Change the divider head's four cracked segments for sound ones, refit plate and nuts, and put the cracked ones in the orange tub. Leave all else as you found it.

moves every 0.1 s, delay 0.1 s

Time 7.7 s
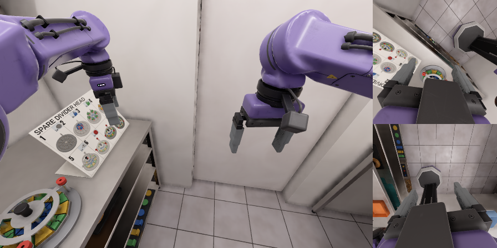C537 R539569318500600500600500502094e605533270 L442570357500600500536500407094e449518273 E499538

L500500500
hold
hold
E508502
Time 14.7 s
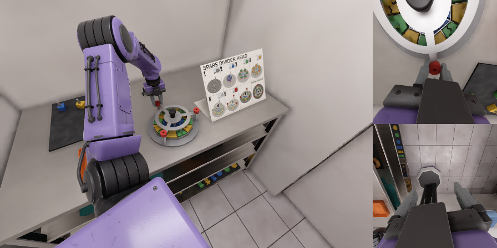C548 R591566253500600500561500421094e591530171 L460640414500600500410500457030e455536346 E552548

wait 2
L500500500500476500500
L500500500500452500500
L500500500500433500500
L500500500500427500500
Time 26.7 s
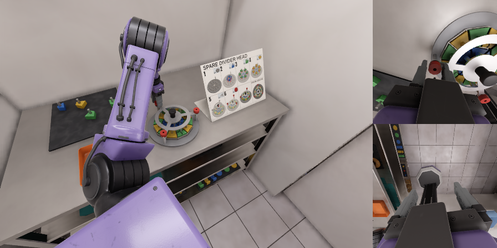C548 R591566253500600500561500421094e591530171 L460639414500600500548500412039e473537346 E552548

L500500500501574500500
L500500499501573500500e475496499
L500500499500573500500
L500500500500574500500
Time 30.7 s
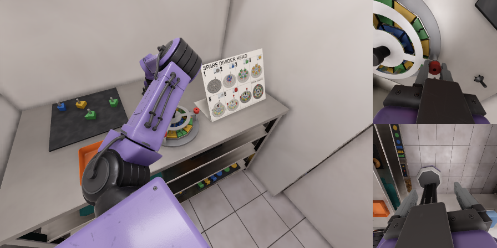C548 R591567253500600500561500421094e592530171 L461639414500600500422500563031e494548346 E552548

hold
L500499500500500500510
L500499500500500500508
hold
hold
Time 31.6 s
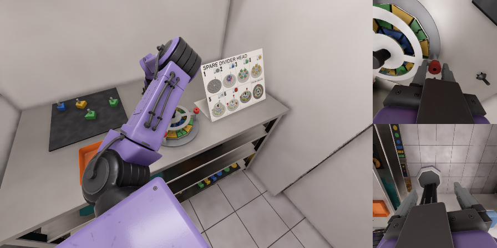C548 R591566253500600500561500421094e591530171 L461639414500600500437500578039e493547346 E552548

L499499500500573500500
L499500500500574500500e493493500
L500500500500574500500
L500500500500574500500
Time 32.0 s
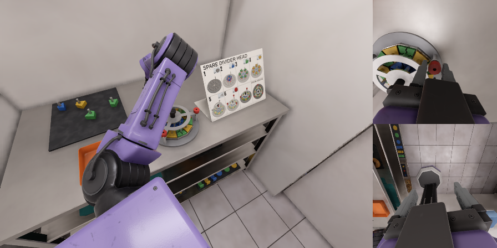C548 R591566253500600500561500421094e591530171 L460639414500600500516500599039e491545346 E552548

L500499500500574500500e489492500
L500500500500574500500
L500500500500574500500
L500500500500574500500
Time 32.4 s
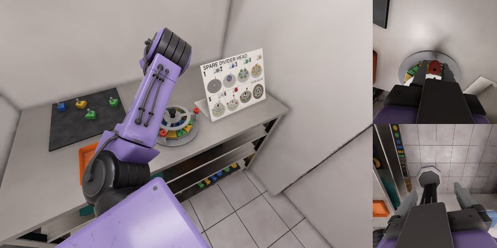C548 R591566253500600500561500421094e591530171 L460639414500600500585500552039e486542346 E552548

L500500499500574500500e485491500
L500499500500574500500
L500499499500574500500
L500500500500574500500
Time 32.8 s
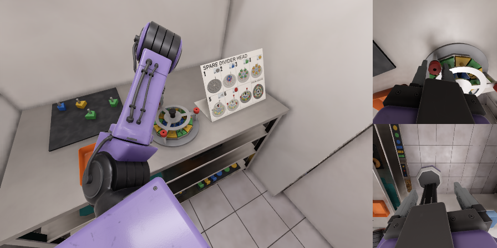C548 R591566253500600500561500421094e591530171 L460639414500600500595500469039e481539346 E552548

L500500500500574500500e480492499
L500500500500574500500
L500500500501574500500
L500500500501574500500
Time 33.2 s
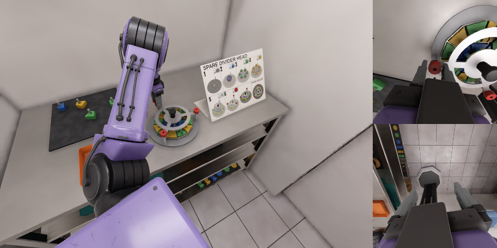C548 R591567253500600500561500421094e592530171 L460639414500600500538500408039e473536346 E552548

L500500500500574500500
L500499500500574500500e475497499
L501499500500574500500
L501500499500574500500
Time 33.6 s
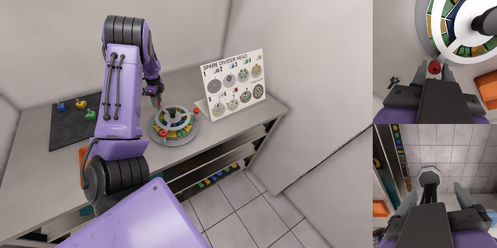C548 R591567253500600500561500421094e592530171 L460639414500600500455500411039e464535346 E552548

L500500499501561500500
L500500500501538500500
L500500500500516500461
L500500500500504500500
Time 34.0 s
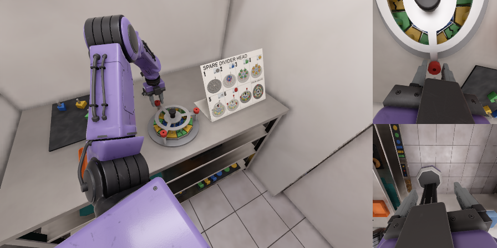C548 R591567253500600500561500421094e592530171 L461639414500600500410500456038e458535346 E552548

L500500500
hold
L500500500500487500500
L500500500500464500500
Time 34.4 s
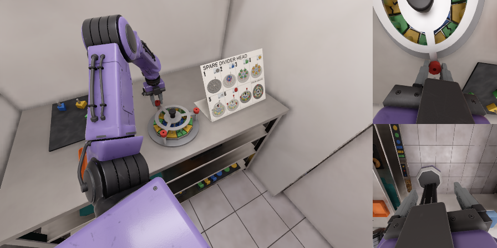C548 R591567253500600500561500421094e591530171 L460639414500600500410500457031e458535346 E552548

L500500500500443500500
L500500500500431500500e530501501
L500500500500427500500
L500500500500426500500
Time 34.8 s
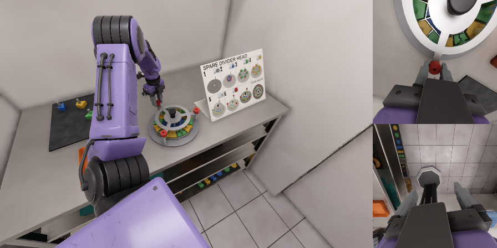C548 R591566253500600500561500421094e591530171 L460639414500600500452500412031e466535346 E552548

L500500500500426500500
L500500500500426500500
L500500500500426500500e527507501
L500500500500426500500
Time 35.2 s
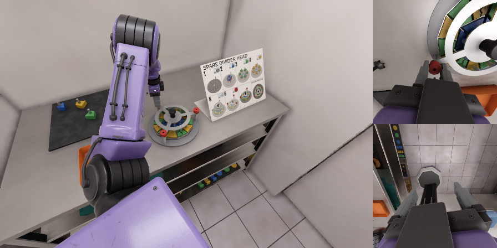C548 R591566253500600500561500421094e591530171 L461638414500600500536500407031e475536346 E552548

L500500500500426500500
L500500500500426500500
L500500500500426500500e520510501
L500500500500426500500
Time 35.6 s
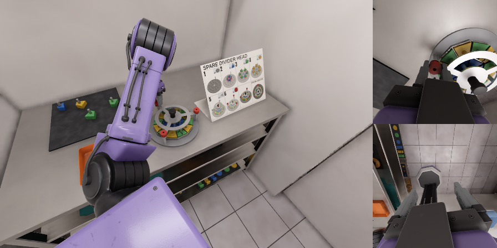C548 R591566253500600500561500421094e591530171 L461638414500600500594500466031e482539346 E552548

L500500500500426500500
L500500500500426500500e516511500
L500500500500426500500
L500500500500426500500
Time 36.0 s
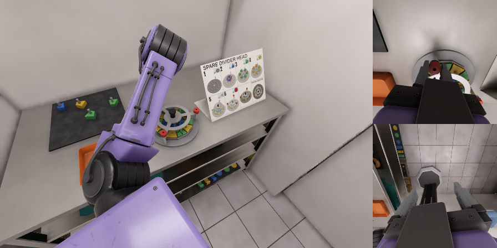C548 R591566253500600500561500421094e591530171 L461638414500600500587500550031e488543346 E552548

L500500500500426500500e512509500
L500500500500426500500
L500500500500426500500
L500500500501426500500e510508500
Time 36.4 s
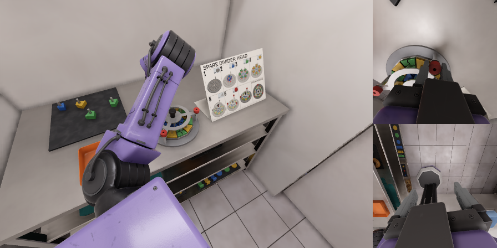C548 R591566253500600500561500421094e591530171 L460638414500600499519501598031e491545346 E552548

L500500500501426500500
L500500500500426500500
L500500500500439500500e507506499
L500500500500462500500
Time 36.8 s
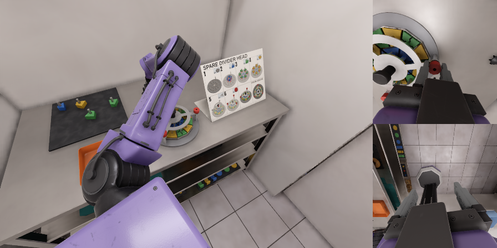C548 R591566253500600500561500421094e591530171 L460638414500600499438501579031e494548346 E552548

L500500500501483500500
hold
hold
hold
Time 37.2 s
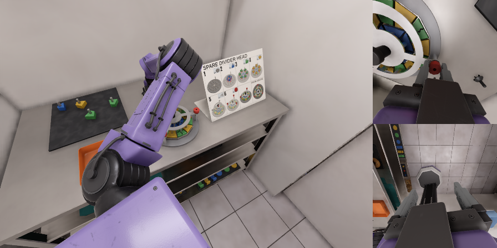C548 R591566253500600500561500421094e591530171 L460638414500600500422500562031e495548346 E552548

L500500500500500500510
L500500500500500500508
hold
hold
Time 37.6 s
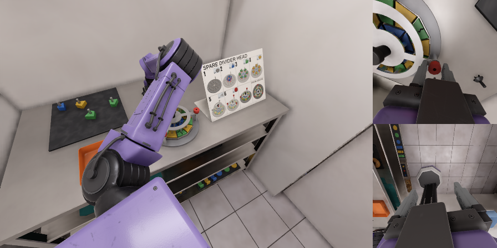C548 R591566253500600500561500421094e591530171 L460638414500600499422501562039e494548346 E552548

L500499500501513500500
L500499500500536500500
L500500500500557500500e496495499
L500500500500569500500
L500500500500573500500
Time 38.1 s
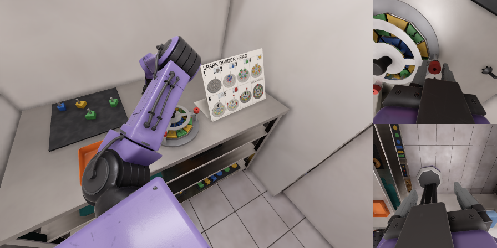C548 R591566253500600500561500421094e591530171 L461638414500600500454500589039e493547346 E552548

L500500500500574500500e492493500
L500500499500574500500
L500500500500574500500
L500499500500574500500e490492500
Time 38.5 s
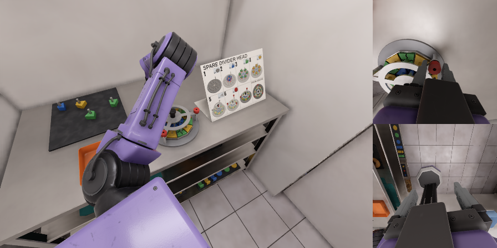C548 R591566253500600500561500421094e591530171 L461638414500600500537500593039e490544346 E552548

L500500500500574500500
L499500500500574500500
L500500499500574500500
L500500500500574500500e486491499
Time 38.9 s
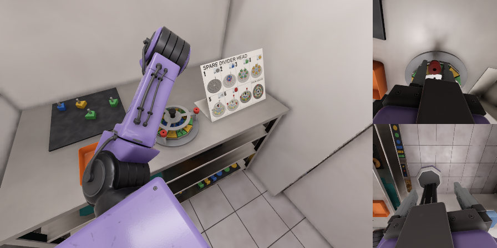C548 R591566253500600500561500421094e591530171 L460638414500600500595500532039e485541346 E552548

L500499500500574500500
L500499500500574500500
L500500500500574500500
L500500500500574500500e481492499
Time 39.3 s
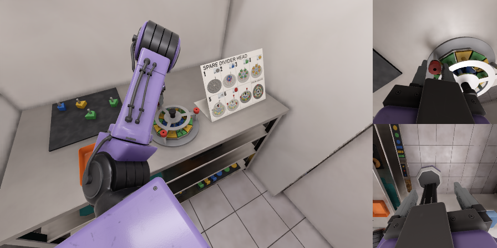C548 R591567253500600500561500421094e591530171 L460638414500600500586500449039e479538346 E552548

L500500500500574500500
L500500500501574500500
L501500500501574500500
L500500499500574500500e475495499
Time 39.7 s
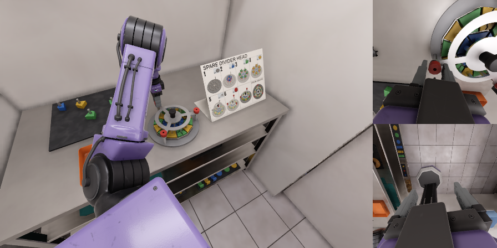C548 R591567253500600500561500421094e591530171 L460638414500600500518500402039e471536346 E552548

L500499499500574500500
L500499500500574500500
L500500500500574500500
L500500500500561500500
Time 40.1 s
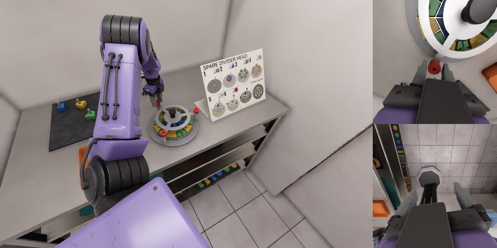C548 R591566253500600500561500421094e591530171 L460638414500600500437500423039e462535346 E552548

L500500500500538500500
L500500500501516500461
hold
hold
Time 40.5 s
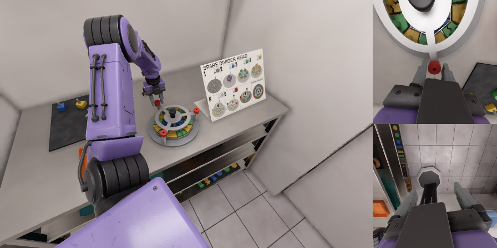C548 R591566253500600500561500421094e592530171 L461638414500600500410500457030e458535346 E552548

hold
L500500499500487500500e509500500
L500500499500464500500
L500500499500443500500
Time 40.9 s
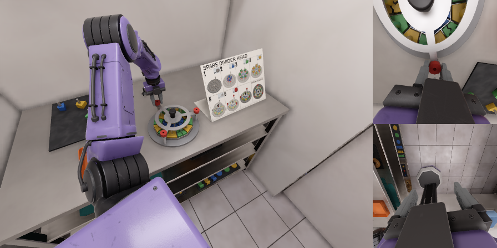C548 R591566253500600500561500421094e592530171 L461638414500600500413500451030e461535345 E552548

L500500499500430500500
L500500499500427500500
L500500500500426500500e530504501
L500500500500426500500
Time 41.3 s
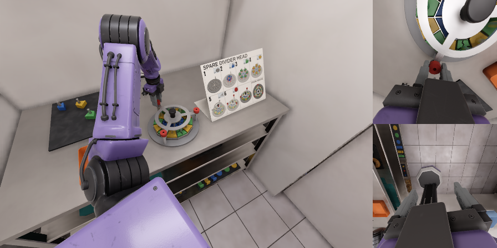C548 R591566253500600500561500421094e591530171 L460638414500600500472500404030e469535346 E552548

L500500500500426500500
L500500500500426500500
L500500500500426500500e525508501
L500500500500426500500
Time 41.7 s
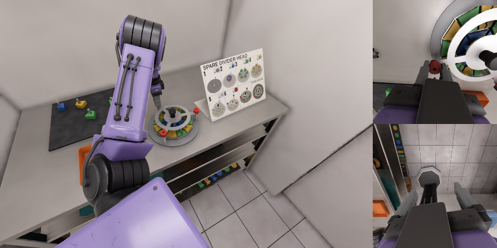C548 R591566253500600500561500421094e591530171 L460638414500600500555500416030e478537346 E552548

L500500500500426500500
L500500500500426500500
L500500500500426500500e519511500
L500500500500426500500
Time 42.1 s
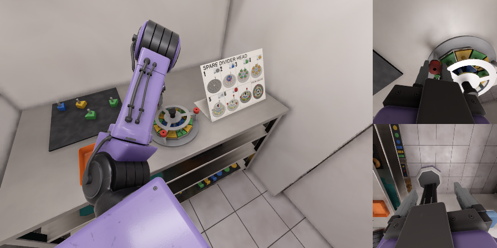C548 R591567253500600500561500421094e591530171 L460638414500600500597500476030e483540346 E552548

L500500500500426500500
L500500500500426500500
L500500500500426500500e513510501
L500500500500426500500
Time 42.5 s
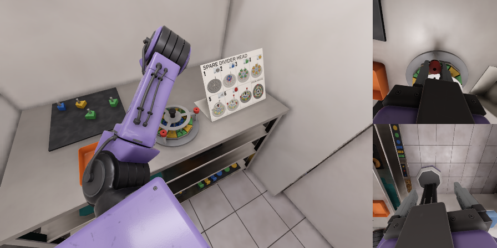C548 R591566253500600500561500421094e591530171 L460638414500600500581500558030e488542346 E552548

L499500500500426500500
L499500500500426500500e510509500
L499500500500426500500
L499500500500426500500
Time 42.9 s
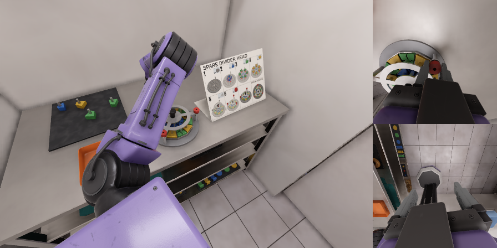C548 R591566253500600500561500421094e591530171 L460638414500600500498500600030e492546346 E552548

L500500500500426500500e508507500
L500500500500438500500
L500500500500461500500
hold
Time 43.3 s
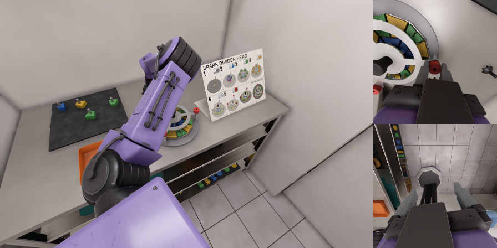C548 R591566253500600500561500421094e591530171 L461638414500600500427500569030e495548346 E552548

hold
hold
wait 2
L500498500
L500496500
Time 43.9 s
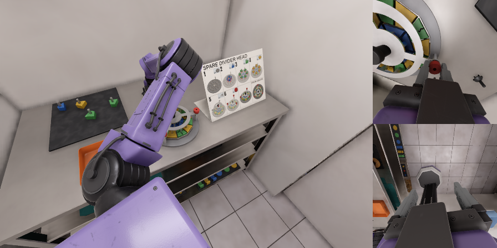C548 R591567253500600500561500421094e591530171 L460638414500600500422500562030e495548346 E552548

L500494500
L500493499
L500493499
L500493500
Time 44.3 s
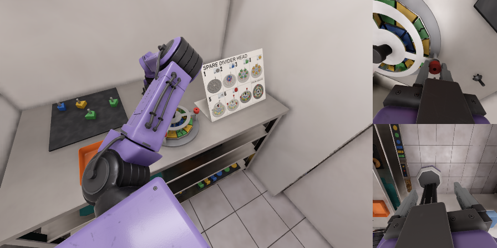C548 R591566253500600500561500421094e591530171 L461636414500600500422500562030e495547346 E552548

L500495500
hold
hold
hold
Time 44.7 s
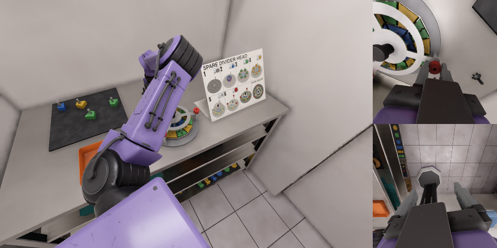C548 R591566253500600500561500421094e591530171 L461635414500600500422500562030e495547345 E552548

L501490499500501500500
L504479498500505500500
L517469491500519500500e511482483
L531467483500535500500e519478474
L545475475500550500500
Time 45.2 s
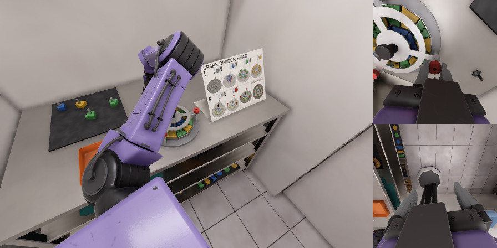C548 R591566253500600500561500421094e592530170 L462630413500600500426500567030e495543343 E552548

L552485472500557501500
L555494470499561501500
L555499470499562501500e523486466
L555500470499562500500e521488466
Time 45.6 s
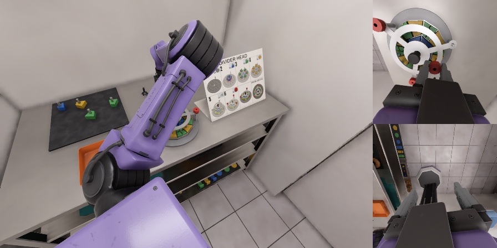C548 R591566253500600500561500421094e591530171 L480623404499600501487499599030e505534329 E552548

L555500470499562500500e519490466
L556500469499562500500e515489467
L556500469499562500500e513490468
L556500470499562500500e510491470
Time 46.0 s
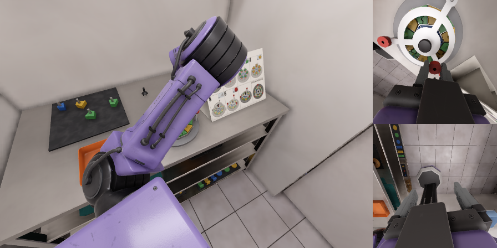C548 R591566253500600500561500421094e591530171 L498623394499600501556500583030e511531317 E552548

L555502470499561500500e502487475
L554508471499561500500e497487482
L552516471500559499500e492488491
L545533475500551499500e498499502
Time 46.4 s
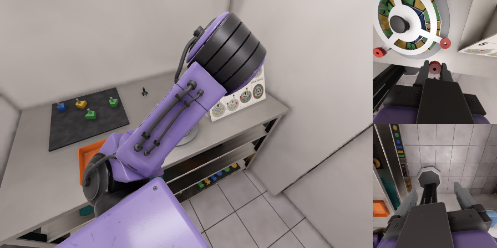C548 R591566253500600500561500421094e591530171 L515624385499600500594501535030e512528311 E552548

L536549481500539499500e505511511
L524562487500526500500e512523519
L514567493500516500500e514530523
L507561496500508499500e512529522
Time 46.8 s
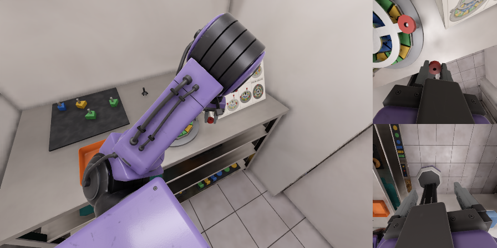C548 R591566253500600500561500421094e591530171 L528640377499600500598501482030e514533315 E552548

L502550499
L500533500
L499520500
L500509500
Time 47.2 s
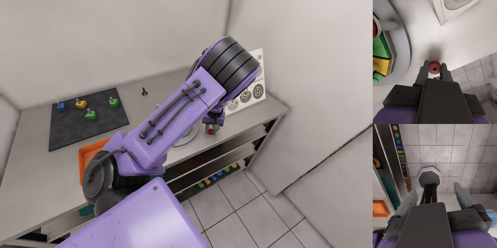C548 R591566253500600500561500421094e591530171 L530656376500600500597500477030e517540320 E552548

L500505500
hold
L499501500500500500514
hold
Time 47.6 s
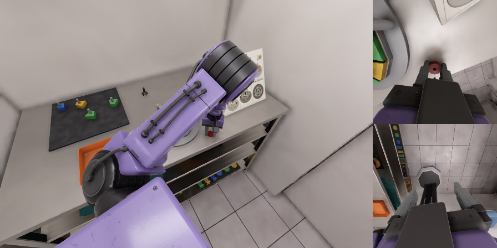C548 R591566253500600500561500421094e591530171 L530658376500600500597500477030e517541321 E552548

hold
hold
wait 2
L500490500
L499479500500501500500
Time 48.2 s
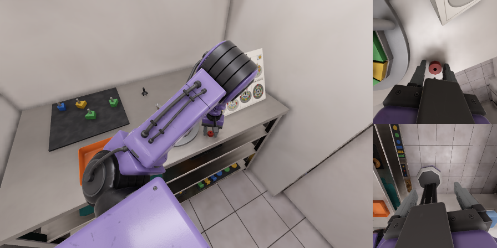C548 R591566253500600500561500421094e591530171 L529658376500600500597500477044e517541321 E552548

L495461499500505500500
L487449496500513500500
L473447491500527501500e475460480
L458455487500541501500e466458484
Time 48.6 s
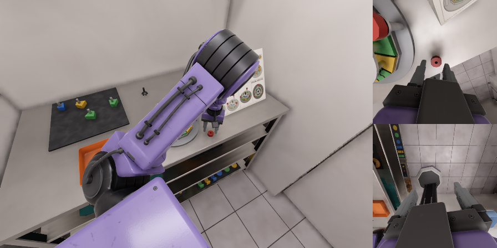C548 R591566253500600500561500421094e591530171 L528648376501600501596500472044e514534317 E552548

L447470484500552501500e458462492
L444482485499558500500e452466500
L449491489499560501500
L458493496499561501503
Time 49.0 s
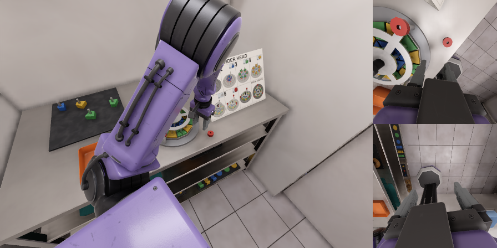C548 R591566253500600500561500421094e591530171 L511635371501600501562500422044e497518315 E552548

L470494505500561501500
L481494514500561501500
L492494522500561501500
L501494530500561500500
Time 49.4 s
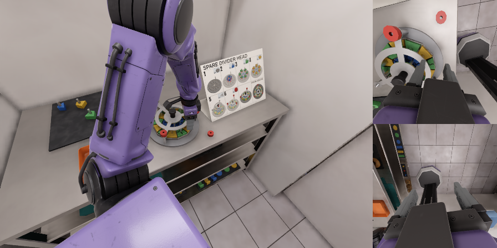C548 R591566253500600500561500421094e591530171 L501633373501600500496500400047e483516321 E552548

L509494536500560500500e478512529
L515494541500560500500
L521494545501559500500
L525493547501557500500
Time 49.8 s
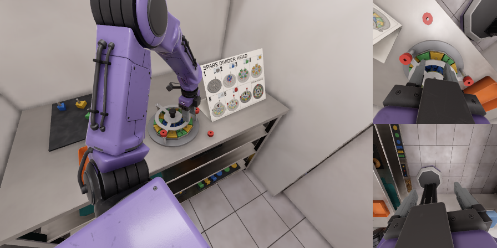C548 R591566253500600500561500421094e592530171 L504631385500600499432500427047e476521331 E552548

L523494541501547500500
L518496532501535500500
L511498518501521500500
L505499508
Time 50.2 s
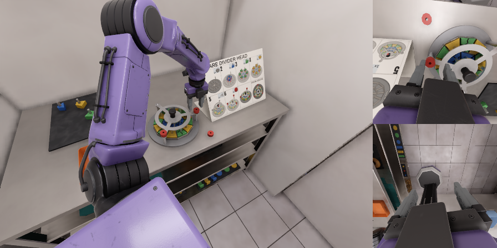C548 R591566253500600500561500421094e591530170 L511629398500600499404500471047e474528339 E552548

hold
hold
hold
hold
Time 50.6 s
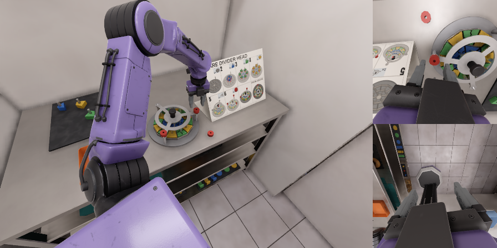C548 R591566253500600500561500421094e591530171 L512629399500600500403500477047e474529340 E552548

L501502500500495499500
L501506500500491499497
L501514500500488500500
L500522500500487500500
